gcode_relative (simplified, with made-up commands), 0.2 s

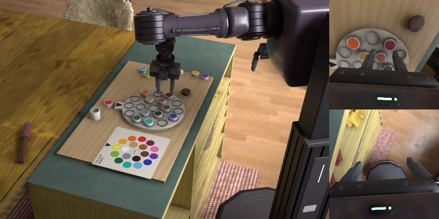R 376 -24 87, 27 1 -96, 1 -100 -1, 110. L 307 418 66, 0 -1 -100, -38 -93 1, 42. Base. Camera -1139 719 1100, 78 -16 -61, -19 -98 2

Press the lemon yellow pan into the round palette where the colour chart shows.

T1 G91 G1 X0.4 Y0.1 Z-0.2
T2 G91 G1 X41.8 Y-5.4 Z-2.0
